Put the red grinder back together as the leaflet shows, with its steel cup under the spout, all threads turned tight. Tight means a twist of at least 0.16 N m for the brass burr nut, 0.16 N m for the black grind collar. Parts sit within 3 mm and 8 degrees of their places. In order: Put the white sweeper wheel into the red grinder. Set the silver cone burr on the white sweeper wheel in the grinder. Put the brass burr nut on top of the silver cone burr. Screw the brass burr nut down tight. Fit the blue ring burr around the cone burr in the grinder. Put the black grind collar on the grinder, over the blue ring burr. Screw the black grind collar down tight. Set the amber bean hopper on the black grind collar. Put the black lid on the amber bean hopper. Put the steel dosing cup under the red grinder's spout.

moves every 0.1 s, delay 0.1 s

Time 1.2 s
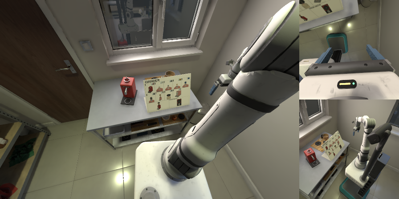C551 R605612352500600500600500505110e549515287

hold
B497500500
B489500500
B478500500
B469500500
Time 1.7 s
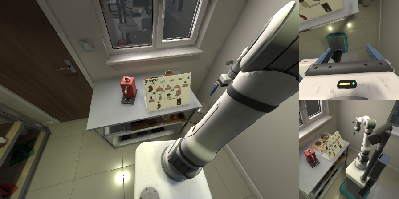C552 R605613352500600500600500505110e549515288

B461500499
B455500499
B452500499
B452500499
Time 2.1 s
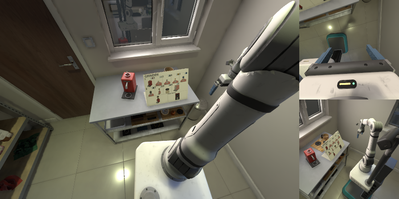C552 R605612352500600500600500505110e549515290

B455500499
B460500499
B467500498
B476500498
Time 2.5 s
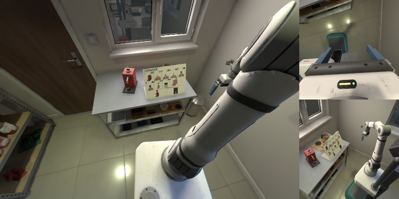C551 R605612352500600500600500505110e549515289

B487500498
B498500495
B505500486
B511500473
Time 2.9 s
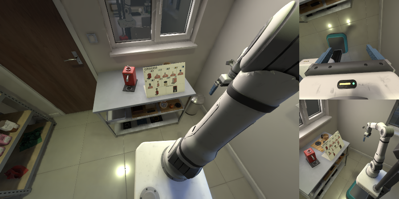C551 R605612352500600500600500505110e549515287

R501500500 B516500458
B522499442
B526499427
R501501500 B529498415
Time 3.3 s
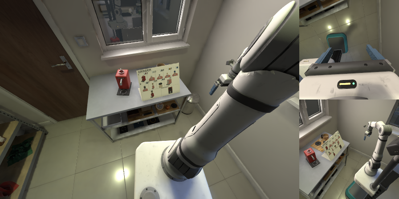C551 R605612352500600500600500505110e548515286

B531497405
B534495396
R502500500 B535495393
B533496394
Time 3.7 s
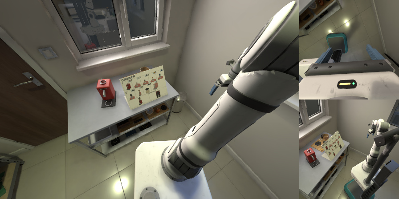C552 R605612352500600500600500505110e548515286

B532493395
B533489409
B528491425
R498500500 B521494438
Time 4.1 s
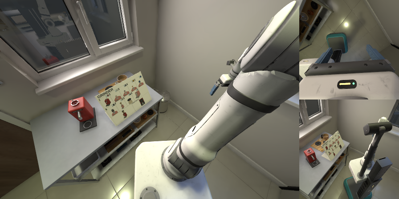C552 R605613351500600500600500505110e547515284

B519488461
R502502503 B515486479
B510487486
R495497497 B505487494
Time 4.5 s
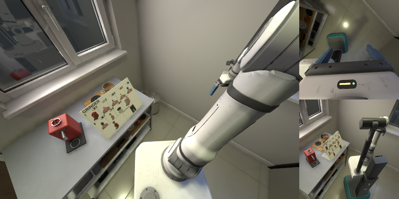C552 R605613351500600500600500505110e548515286

B503486505
B504486514
B507486528
R499500501 B510486545
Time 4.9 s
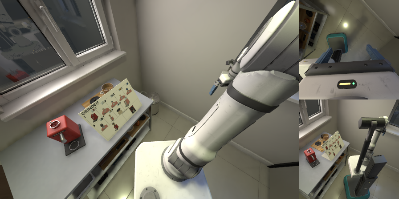C552 R605612352500600500600500505110e548515287

R500500501 B512487564
B515487582
R498500501 B518488598
B520490613
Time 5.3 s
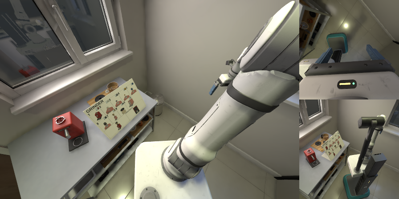C551 R605612352500600500600500505110e549515286

R499500501500499500500 B522491625
B524493634
B526495641
R499500501 B526496644
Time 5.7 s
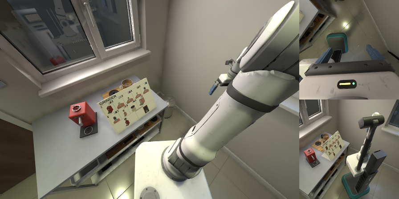C551 R604612352500600500600500506110e549515286

B526497645
B526500640
B526503631
B523501622
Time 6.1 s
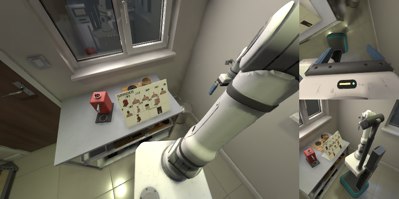C552 R604612353500600500600500506110e550515286

B521503609
B521508588
R496500502 B517507573
B511506559
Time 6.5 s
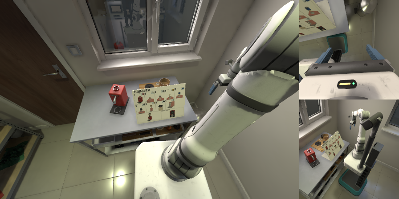C552 R605612352500600500600500506110e550515285

B509509539
R499500500500501500500 B506511522
hold
R504500497
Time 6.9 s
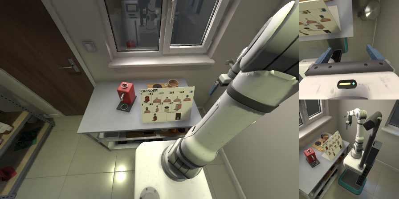C552 R605612352500600500600500505110e549515286

hold
hold
hold
hold
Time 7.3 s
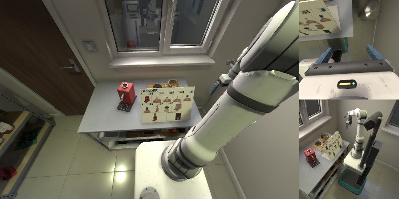C552 R605612352500600500600500505110e549515287

hold
hold
hold
hold
B502500500
